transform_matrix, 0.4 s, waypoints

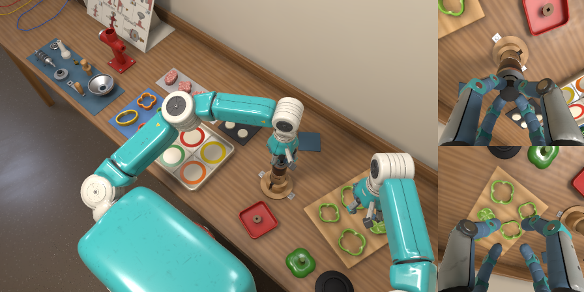R 451 -307 244, 0 0 -100, 49 87 0, 40, tips 0 -27 124, 27 0 123, 0 26 124, -27 0 124. L 465 -43 196, -1 0 -100, -100 -5 1, 19, tips 0 14 122, 17 0 123, 0 -18 123, -15 0 122. Base. Camera -22 -284 1166, 36 37 -86, 64 -77 -6
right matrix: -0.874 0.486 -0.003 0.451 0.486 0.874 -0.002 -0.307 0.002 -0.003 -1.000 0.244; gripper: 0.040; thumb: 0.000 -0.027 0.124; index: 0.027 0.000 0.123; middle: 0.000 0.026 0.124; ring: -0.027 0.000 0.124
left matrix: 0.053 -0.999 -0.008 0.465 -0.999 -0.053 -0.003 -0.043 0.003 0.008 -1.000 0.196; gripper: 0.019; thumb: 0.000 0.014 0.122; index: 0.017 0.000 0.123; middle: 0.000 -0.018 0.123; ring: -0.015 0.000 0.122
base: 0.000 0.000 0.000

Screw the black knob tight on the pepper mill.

right matrix: -0.874 0.486 -0.003 0.451 0.486 0.874 -0.002 -0.307 0.001 -0.003 -1.000 0.244; thumb: 0.000 -0.026 0.124; index: 0.026 0.000 0.123; middle: 0.000 0.027 0.124
left matrix: -0.088 -0.996 -0.010 0.465 -0.996 0.088 -0.003 -0.043 0.004 0.010 -1.000 0.196; gripper: 0.004; thumb: 0.000 -0.004 0.112; index: -0.012 -0.002 0.105; middle: 0.000 0.011 0.104; ring: 0.011 -0.002 0.106
base: 0.001 0.000 -0.001
